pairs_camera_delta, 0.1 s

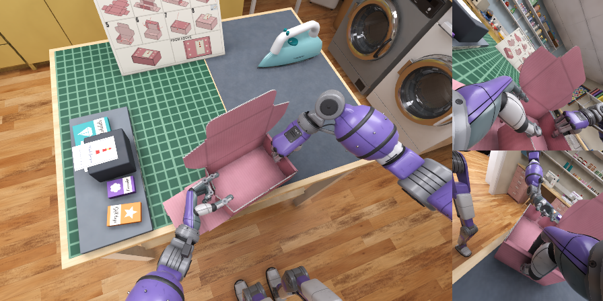R 171 23 747, -6 43 90, -86 43 -26, 0, tips 17 36 123, 17 55 122, 7 45 62, -10 44 56. L -15 104 666, 84 -43 33, 53 78 -34, 40, tips 18 -9 127, 16 -84 128, 6 -44 71, -10 -40 63. Base. Camera 719, 6 -44 -90

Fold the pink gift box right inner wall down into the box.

R: position x=-2 y=+7 z=+10 rotation rx=-0.3 ry=+0.0 rz=-0.1 thumb thumb_x=+1 thumb_y=+12 thumb_z=-4 index index_x=+1 index_y=-7 index_z=-2 middle middle_x=+0 middle_y=+0 middle_z=+0 ring ring_x=+0 ring_y=+0 ring_z=+0 | L: position x=-1 y=+0 z=+2 rotation rx=-0.1 ry=+0.1 rz=+0.0 grip=-1 thumb thumb_x=-2 thumb_y=+1 thumb_z=+0 index index_x=-1 index_y=+0 index_z=+0 middle middle_x=+0 middle_y=+0 middle_z=-2 ring ring_x=+0 ring_y=+0 ring_z=-2 | base forward=+0 left=+0 turn_left=+0.0
